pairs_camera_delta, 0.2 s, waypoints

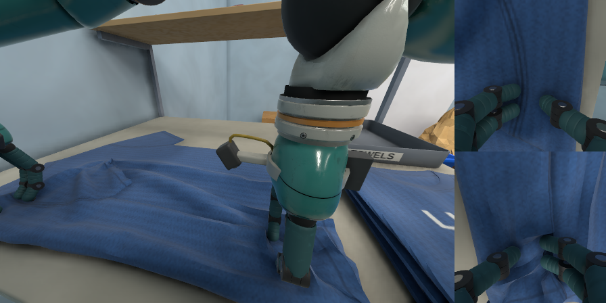R 70 117 188, 0 90 43, 27 -41 87, 20, tips 0 -19 145, 12 18 147, -12 18 147. L -381 84 262, 0 90 43, -25 42 -87, 19, tips 0 18 146, 12 -18 147, -12 -18 147. Base. Head 14 26. Camera 209, 0 -90 -43

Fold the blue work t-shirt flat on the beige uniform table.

R: position x=-3 y=+5 z=-8 rotation rx=-0.1 ry=+0.0 rz=+0.0 grip=-1 thumb thumb_x=+0 thumb_y=+0 thumb_z=+0 index index_x=+0 index_y=+0 index_z=+0 middle middle_x=+0 middle_y=+0 middle_z=+0 | L: position x=-2 y=+3 z=-3 rotation rx=-0.1 ry=-0.1 rz=+0.0 grip=+1 thumb thumb_x=+0 thumb_y=+1 thumb_z=+0 index index_x=+0 index_y=+0 index_z=+0 middle middle_x=+0 middle_y=+0 middle_z=+0 | head pan=-0.1 tilt=-0.1
